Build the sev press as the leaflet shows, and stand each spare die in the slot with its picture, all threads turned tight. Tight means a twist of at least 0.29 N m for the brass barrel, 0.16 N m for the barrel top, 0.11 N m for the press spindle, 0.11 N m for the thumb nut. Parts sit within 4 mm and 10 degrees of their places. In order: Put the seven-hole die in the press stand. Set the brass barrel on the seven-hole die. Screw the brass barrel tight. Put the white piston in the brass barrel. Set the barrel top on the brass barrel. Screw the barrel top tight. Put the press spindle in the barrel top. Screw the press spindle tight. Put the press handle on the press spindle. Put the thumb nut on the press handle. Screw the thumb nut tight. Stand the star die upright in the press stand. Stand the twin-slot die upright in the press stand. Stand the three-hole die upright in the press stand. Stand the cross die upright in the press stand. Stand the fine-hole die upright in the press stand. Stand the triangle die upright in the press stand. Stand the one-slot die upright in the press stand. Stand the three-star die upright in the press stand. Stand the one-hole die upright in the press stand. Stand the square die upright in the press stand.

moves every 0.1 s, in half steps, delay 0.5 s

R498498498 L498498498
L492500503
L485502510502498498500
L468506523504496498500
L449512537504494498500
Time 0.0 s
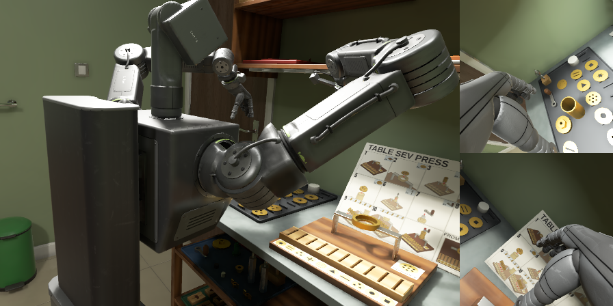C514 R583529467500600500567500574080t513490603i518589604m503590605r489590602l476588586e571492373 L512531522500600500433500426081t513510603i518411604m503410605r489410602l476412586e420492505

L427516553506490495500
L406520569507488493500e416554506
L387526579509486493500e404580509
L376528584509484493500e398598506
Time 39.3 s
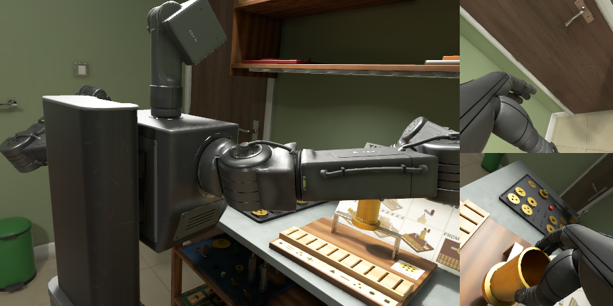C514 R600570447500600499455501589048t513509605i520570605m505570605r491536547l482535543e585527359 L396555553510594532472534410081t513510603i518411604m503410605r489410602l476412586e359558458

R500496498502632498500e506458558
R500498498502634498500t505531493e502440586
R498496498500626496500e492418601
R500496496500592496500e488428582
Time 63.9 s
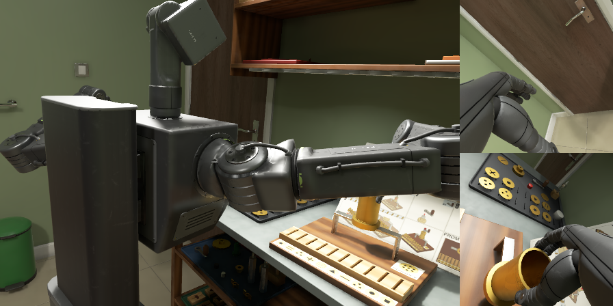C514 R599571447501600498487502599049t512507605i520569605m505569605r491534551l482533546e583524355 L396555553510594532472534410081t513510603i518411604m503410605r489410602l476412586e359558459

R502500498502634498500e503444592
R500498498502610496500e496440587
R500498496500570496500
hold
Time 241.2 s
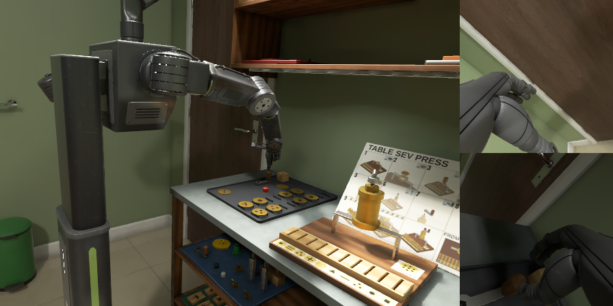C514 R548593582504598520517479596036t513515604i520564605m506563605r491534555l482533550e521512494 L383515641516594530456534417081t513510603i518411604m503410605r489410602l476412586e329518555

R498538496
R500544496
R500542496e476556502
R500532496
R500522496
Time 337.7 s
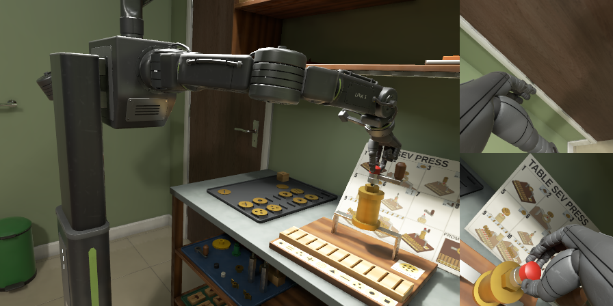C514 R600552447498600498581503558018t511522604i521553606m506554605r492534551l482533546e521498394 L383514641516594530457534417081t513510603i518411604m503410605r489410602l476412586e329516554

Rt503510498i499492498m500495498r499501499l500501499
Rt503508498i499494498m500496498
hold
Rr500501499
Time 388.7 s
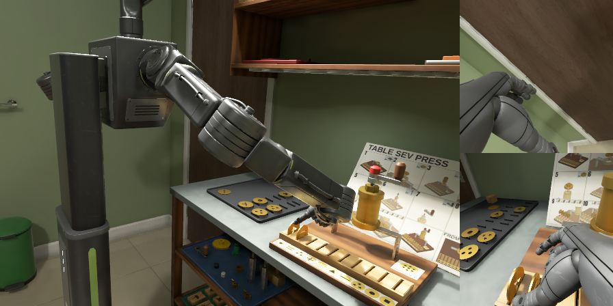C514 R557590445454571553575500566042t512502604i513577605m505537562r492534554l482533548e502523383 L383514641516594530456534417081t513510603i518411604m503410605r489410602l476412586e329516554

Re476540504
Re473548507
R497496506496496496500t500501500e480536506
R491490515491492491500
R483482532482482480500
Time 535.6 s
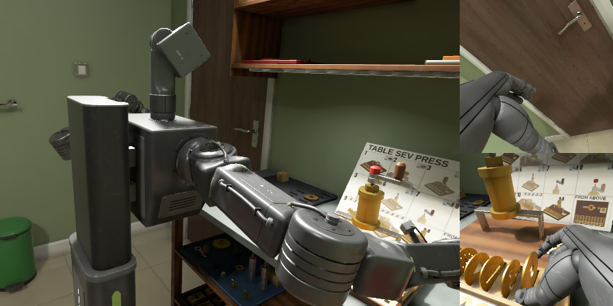C514 R594595403454571553575500566033t513508605i513569605m506538553r492536547l482535543e531551336 L414561600516594530456534417081t513510603i518411604m503410605r489410602l476412586e360563514

hold
hold
hold
hold
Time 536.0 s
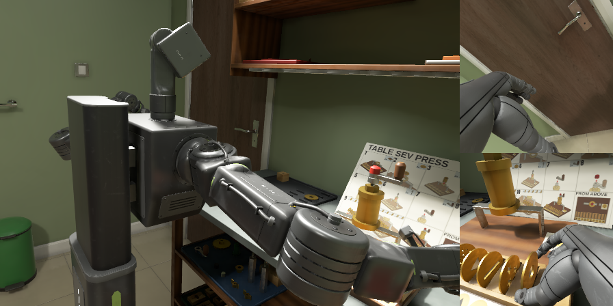C514 R594598403454571553575500566033t513508605i513569605m506538553r492536547l482535543e531551337 L414561600516594530456534417081t513510603i518411604m503410605r489410602l476412586e360563514

Rt500506500i501494500
Rt500501500i500499500
Rt500499500i500501500
R500498500t500498500i500502500
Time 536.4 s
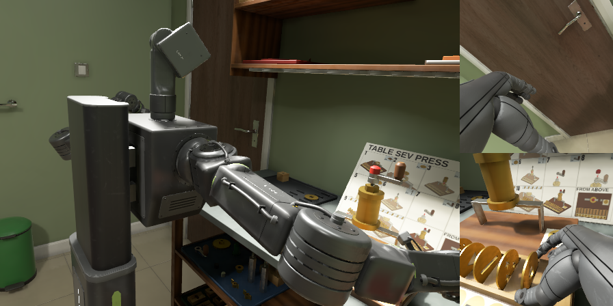C514 R594601403454571553575500566033t513508605i513569605m506538553r492536547l482535543e532551337 L414561600516594530456534417081t513510603i518411604m503410605r489410602l476412586e360563514

R500490500t500498500i500502500
R500478500t500497500i500502500
R500458498t500496500i500505500m500499503r500498502l500500501
R500444498m500500505r500499503l500500503
R498446500m500500505r500498505l500499503
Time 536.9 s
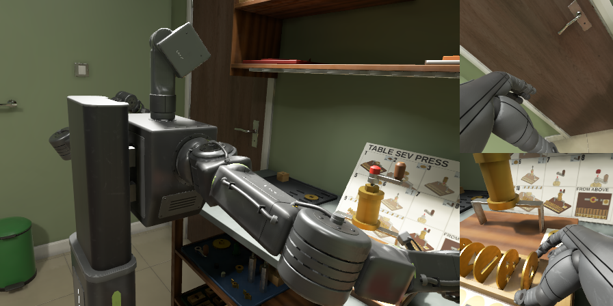C514 R594601403454571553575500566035t513507605i513571605m506538553r492536547l482535543e532551337 L414561600516594530456534417081t513510603i518411604m503410605r489410602l476412586e360563514

R498456500m500500505r500499503l501498503
R498474500m500499504l501499503
Rr500500502l501499503
R500496500
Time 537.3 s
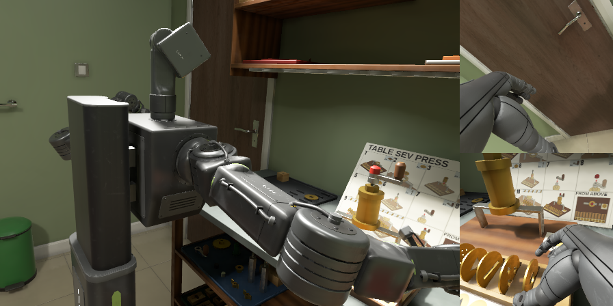C514 R594597403454571553575500566040t513503605i513575606m506537555r492535548l482535544e531551336 L414561600516594530456534417081t513510603i518411604m503410605r489410602l476412586e360563514

Rr500500502
Rr500500502l500500501
hold
R492498503498498500500t500502500i500498500
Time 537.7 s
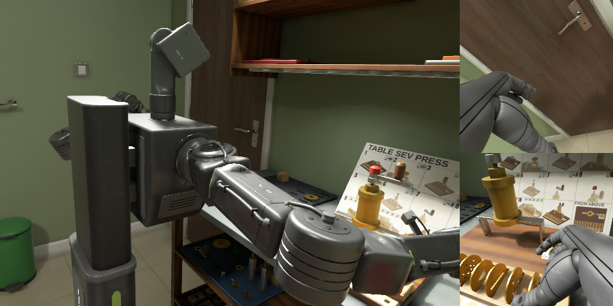C514 R594590403454571553575500566042t513502605i513577605m506536561r492534552l482533548e530551336 L414561600516594530456534417081t513510603i518411604m503410605r489410602l476412586e360563514

R478496506496496496500t500507500i500493500m500500499r500500499l500500499
R453492515491490491500t500502500i500498500m500500501r499500500l500501500
R424488523486484483500t500499500i500502500l500501500
R397484538482478478500r500500501l500500501e446502477
R378482552477472472500e446500479
R380482572473468468500t500499500e464496485
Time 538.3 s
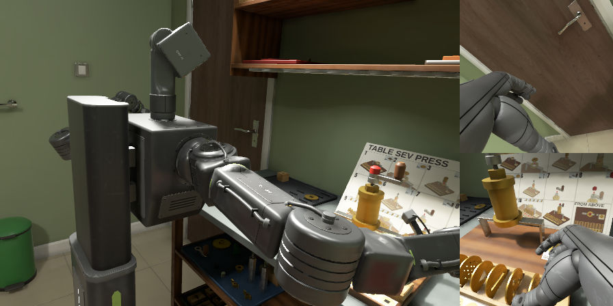C514 R594590403454571553575500566042t513502605i513576605m506536562r492534555l482533550e530551336 L414561600516594530456534417081t513510603i518411604m503410605r489410602l476412586e360563514

R397484594472468464500
R425488620474468462500
R454492643476466462500
R471494658480466462500
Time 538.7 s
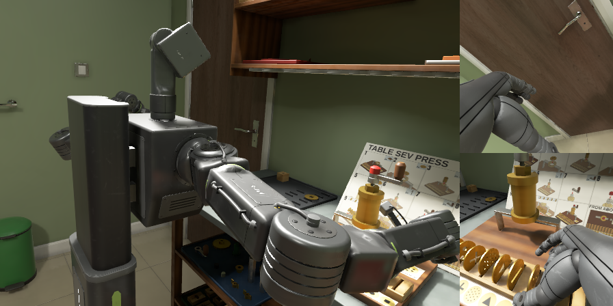C514 R584589406456578544570499571039t513504605i513575606m506536563r491534555l482533550e524551333 L414561600516594530456534417081t513510603i518411604m503410605r489410602l476412586e360563514

R482494667482466460500
R484496670484466459500
R484496670486466457500e646478657
R484496670488468457500e631480672
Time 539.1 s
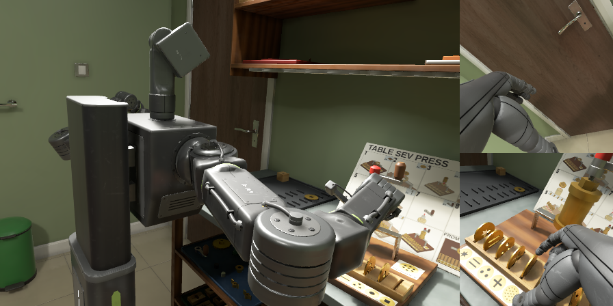C514 R566587420467591524556499583041t513503605i513576606m506536563r492534556l482533551e522549332 L414561600516594530456534417081t513510603i518411604m503410605r489410602l476412586e360563514

R484496668490468455500e606474685
R490500666492468455500e582480687
R502506663495468452500
R517512657497468452500
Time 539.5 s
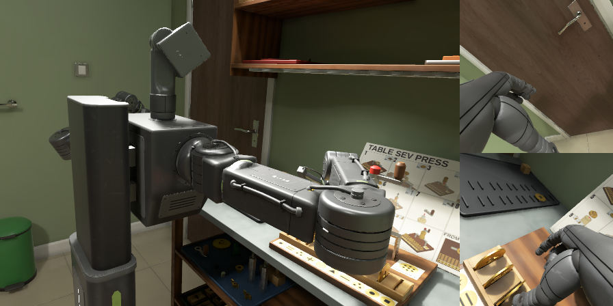C514 R563586445485599507539499592041t513503605i513576606m506536563r492534556l482533551e547545347 L414561600516594530456534417081t513510603i518411604m503410605r489410602l476412586e360563514

R535522651502468454500
R548530646504468453500
R560536643506468453500e500516623
R566540640506468453500
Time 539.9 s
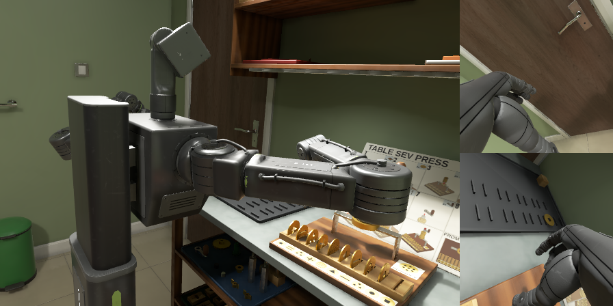C514 R561586473509600499520499598041t513503605i513576606m506536563r492534556l482533551e566542377 L414562600516594530456534417081t513510603i518411604m503410605r489410602l476412586e360564514

R570542638506468453500
R569540632506468455500
R564536618506472459500
R553528595505476465500
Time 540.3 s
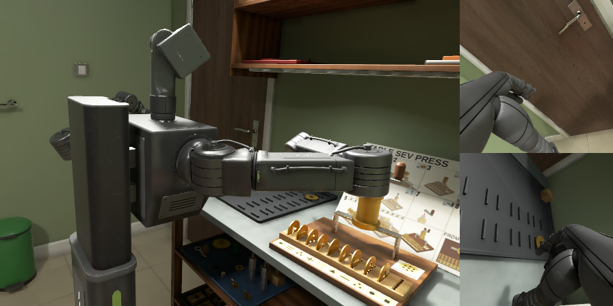C514 R566589499534594502501497600041t513503605i513576606m506536563r492534556l482533551e571542403 L414562601516594530456534417081t513510603i518411604m503410605r489410602l476412586e360564514

R539522569503484474500
R526512542504490482500
R514506521
R509502505502498496500
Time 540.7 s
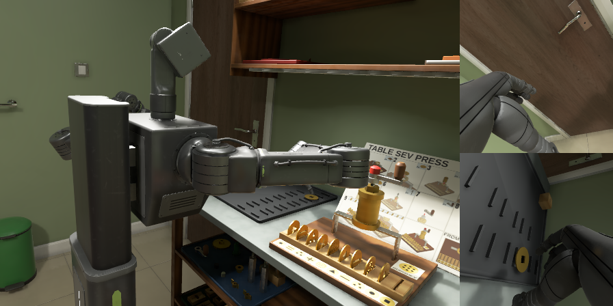C514 R578595523555582512482497598041t513503605i513576606m506536563r492534556l482533551e569546422 L414562600516594530456534417081t513510603i518411604m503410605r489410602l476412586e360563513

hold
hold
hold
hold
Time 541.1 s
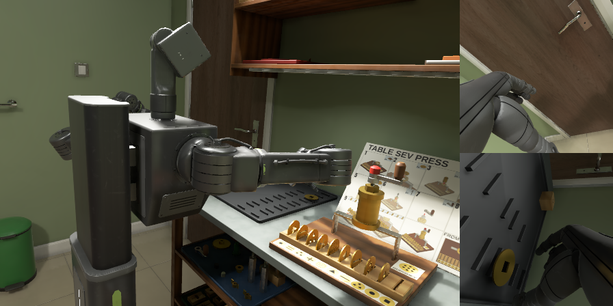C514 R585599538566572521471499596041t513503605i513576606m506536563r492534556l482533551e565549434 L414562601516594530456534417081t513510603i518411604m503410605r489410602l476412586e360563513

hold
hold
R501498494
hold
hold
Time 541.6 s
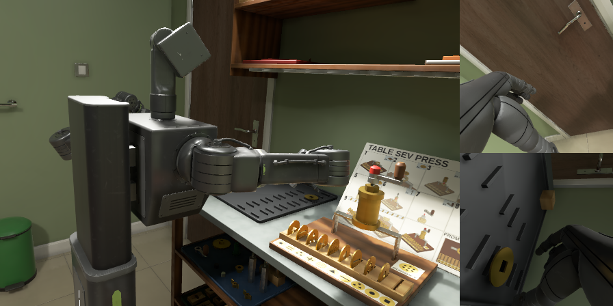C514 R586600539567571522470499595041t513503605i513576606m506536563r492534556l482533551e565550435 L414562600516594530456534417081t513510603i518411604m503410605r489410602l476412586e360563513

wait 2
R500504498
R498514498
R498528498e496514504
R498540498e495520507
R500544498
R500542496
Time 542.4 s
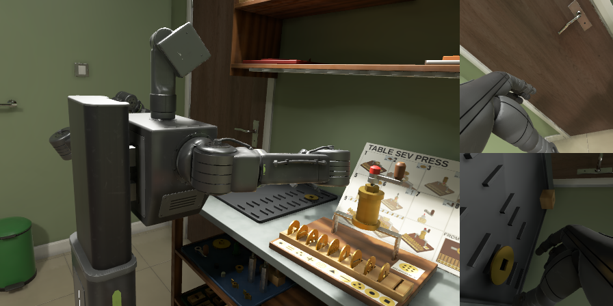C514 R586600538567571522470499595041t513503605i513576606m506536563r492534556l482533551e565550434 L414562600516594530456534417081t513510603i518411604m503410605r489410602l476412586e360563513

R500532496
R500522496
hold
hold
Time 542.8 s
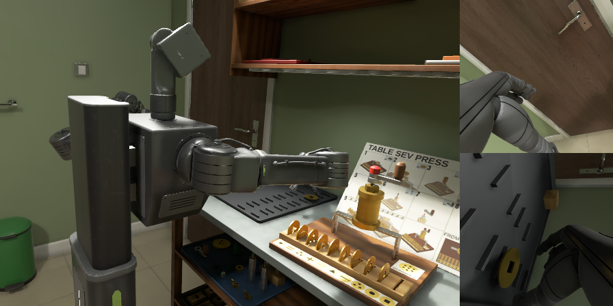C514 R586603538567571522470499595041t513503605i513576606m506536563r492534556l482533551e565552435 L414562600516594530456534417081t513510603i518411604m503410605r489410602l476412586e360563513

hold
hold
Rt500504500i500496500
R498498498
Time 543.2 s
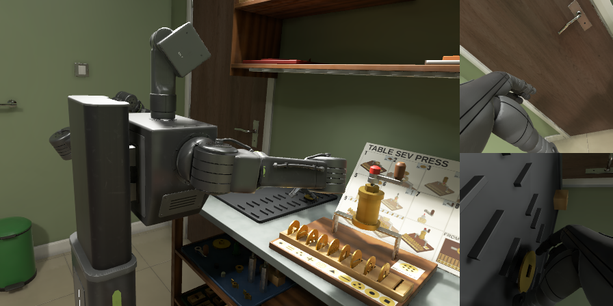C514 R586609538567571522470499595041t513503605i513576606m506536563r492534556l482533551e564556435 L414562600516594530456534417081t513510603i518411604m503410605r489410602l476412586e360563513

Rt500504500i500496500
Rt500503500i500496500
Rt500503500i500496500
Rt500499500i499500500
Rt500504500i500496500m500500498r500500499l500500498
Rm500500497r500500497
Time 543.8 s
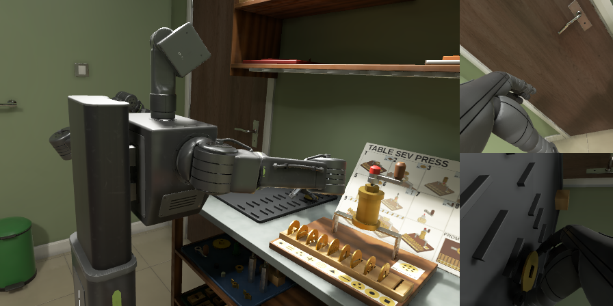C514 R586610538567571522470499595037t513505605i513573606m506536563r492534556l482533551e564556435 L414562600516594530456534417081t513510603i518411604m503410605r489410602l476412586e360563513

Rt500505500i500495500l501500498
Rt500505500i500495500m500500497r500500498l501500498
Rr500500498
Ri501495500m500500498l500500498
Rt500506500m500501498r500501498
hold
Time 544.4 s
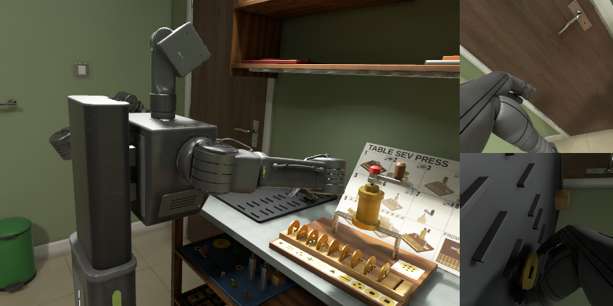C514 R586610538567571522470499595034t513507605i513571606m506536560r492534554l482533549e564556436 L414562600516594530456534417081t513510603i518411604m503410605r489410602l476412586e360563513

hold
Rt500510499i500491499m500500499r500500499l500501499
R500492496t500512499i500489499m500500498r500501498
R500482496i501488499l500501498
R500472498t500512499m500500498r500501498
R500470498i501488499m500500498l500501498
R500472498r499501498
hold
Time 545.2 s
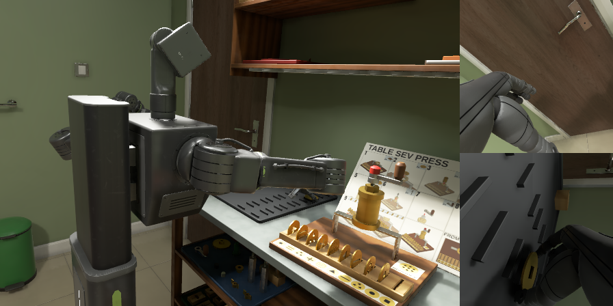C514 R586610538567571522470499595033t513508605i513570606m506537556r492535550l482533546e564556436 L414562600516594530456534417081t513510603i518411604m503410605r489410602l476412586e360563513

R500490496
hold
hold
hold
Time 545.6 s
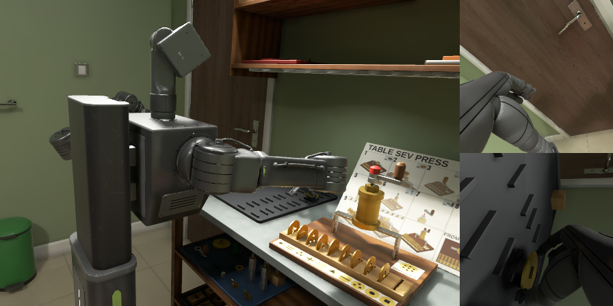C514 R586607538567571522470499595032t512508605i513570605m506537554r492536548l482534544e564554435 L414562600516594530456534417081t513510603i518411604m503410605r489410602l476412586e360563513

R500488498
R498478496
R492464485500502502500
R485454469499506508500
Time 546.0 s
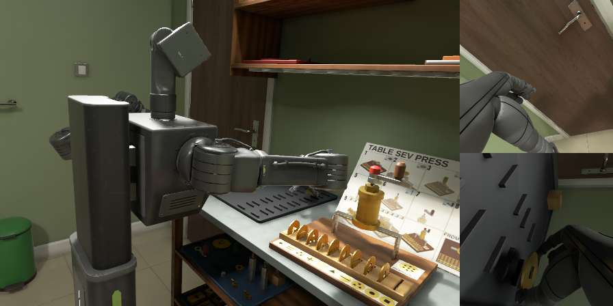C514 R586605538567571522470499595032t512508605i513570605m506537553r491536547l482535543e564553435 L414562600516594530456534417081t513510603i518411604m503410605r489410602l476412586e360563513

R474448442500512516500e521460450
R464448415498518524500
R449456388497522532500
R441464371496526539500
